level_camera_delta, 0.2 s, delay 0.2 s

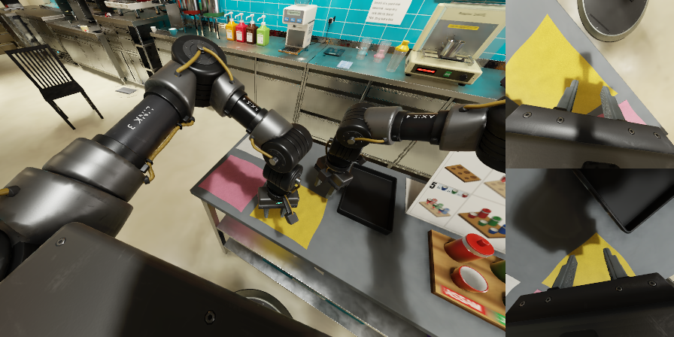R 257 532 367, 0 100 0, 45 0 -89, 49. L 70 531 270, -1 100 -1, -100 -1 -4, 42. Base. Head 20 49. Camera 594, 0 75 66, 100 0 0

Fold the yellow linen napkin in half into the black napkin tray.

R471503522501470500496 L510503491500531499500 B500500500
